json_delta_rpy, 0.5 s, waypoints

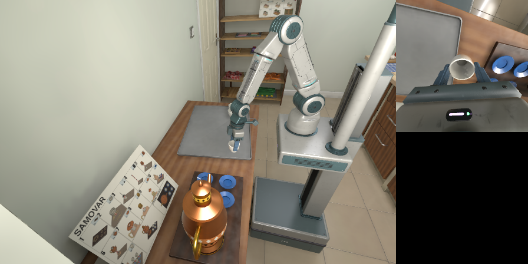R 395 181 129, 9 3 -100, -37 93 -1, 57. Camera 304 965 827, 27 -75 -61, -96 -28 -8

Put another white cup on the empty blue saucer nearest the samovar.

{"arm": {"position": {"x": -1.0, "y": 200.0, "z": -4.4}, "rotation": {"roll": 0.0, "pitch": -0.2, "yaw": 13.8}, "grip": 0.43}}
